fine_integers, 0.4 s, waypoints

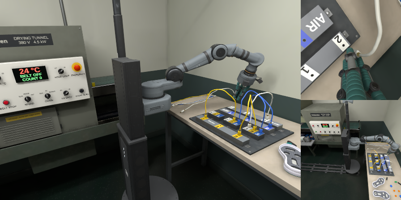R 670 -118 970, 7 37 -93, -13 92 36, 16. Base. Camera -355 -874 1385, 39 86 -34, 90 -43 -5
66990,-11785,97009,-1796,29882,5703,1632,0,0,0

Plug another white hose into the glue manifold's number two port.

66623,-11672,94318,-325,30721,6982,39,-54,-5,1
